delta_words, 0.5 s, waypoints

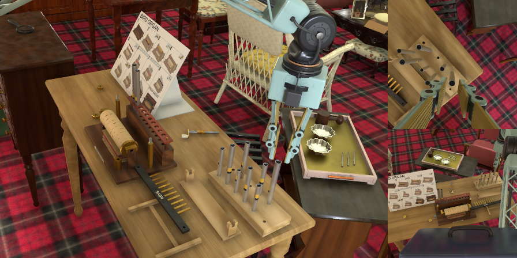R 273 648 857, 0 100 0, 95 0 -33, 28. Camera 1648, 4 57 82, 100 -7 0

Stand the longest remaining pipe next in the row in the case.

R down 34
